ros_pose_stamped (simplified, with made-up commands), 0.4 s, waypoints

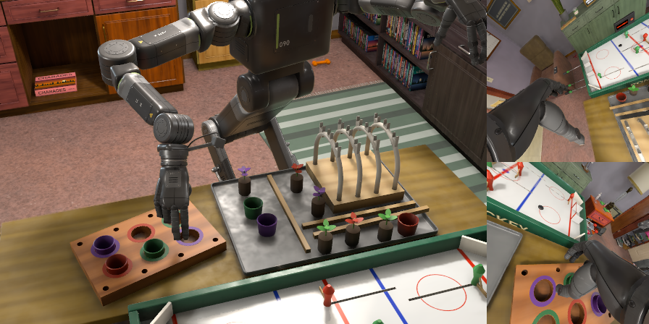R 469 -574 105, 0 0 -100, 86 -50 0, 58, tips 15 10 125, 24 83 125, 7 83 126, -10 42 63, -22 40 57. L 599 81 426, -1 0 -100, -100 0 1, 96, tips 15 12 123, 21 -106 124, 4 -106 125, -13 -107 122, -28 -104 102. Base. Camera 1406 -931 979, -71 40 -58, 50 87 -2
right_pose: {position: {x: 0.4693, y: -0.5741, z: 0.1047}, orientation: {x: 0.867, y: 0.499, z: -0.002, w: 0.001}}
right_gripper: {position: 0.0581}
right_thumb: {thumb_x: 0.0148, thumb_y: 0.0100, thumb_z: 0.1245}
right_index: {index_x: 0.0240, index_y: 0.0829, index_z: 0.1252}
right_middle: {middle_x: 0.0065, middle_y: 0.0834, middle_z: 0.1256}
right_ring: {ring_x: -0.0099, ring_y: 0.0418, ring_z: 0.0627}
right_little: {little_x: -0.0221, little_y: 0.0403, little_z: 0.0569}
left_pose: {position: {x: 0.5991, y: 0.0811, z: 0.4261}, orientation: {x: 0.708, y: -0.707, z: -0.003, w: 0.001}}
left_gripper: {position: 0.0960}
left_thumb: {thumb_x: 0.0151, thumb_y: 0.0120, thumb_z: 0.1231}
left_index: {index_x: 0.0211, index_y: -0.1056, index_z: 0.1242}
left_middle: {middle_x: 0.0040, middle_y: -0.1062, middle_z: 0.1253}
left_ring: {ring_x: -0.0125, ring_y: -0.1069, ring_z: 0.1215}
left_little: {little_x: -0.0281, little_y: -0.1044, little_z: 0.1022}
base: {forward: 0.0000, left: 0.0000, turn_left: 0.000}

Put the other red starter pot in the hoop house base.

right_pose: {position: {x: 0.5249, y: -0.4385, z: 0.1283}, orientation: {x: 0.799, y: 0.602, z: 0.000, w: -0.001}}
right_gripper: {position: 0.0588}
right_thumb: {thumb_x: 0.0147, thumb_y: 0.0093, thumb_z: 0.1245}
right_index: {index_x: 0.0239, index_y: 0.0825, index_z: 0.1252}
right_middle: {middle_x: 0.0065, middle_y: 0.0831, middle_z: 0.1257}
right_ring: {ring_x: -0.0099, ring_y: 0.0409, ring_z: 0.0647}
right_little: {little_x: -0.0209, little_y: 0.0399, little_z: 0.0589}
left_pose: {position: {x: 0.5991, y: 0.0808, z: 0.4262}, orientation: {x: 0.707, y: -0.707, z: -0.003, w: 0.001}}
base: {forward: 0.0001, left: 0.0000, turn_left: 0.000}
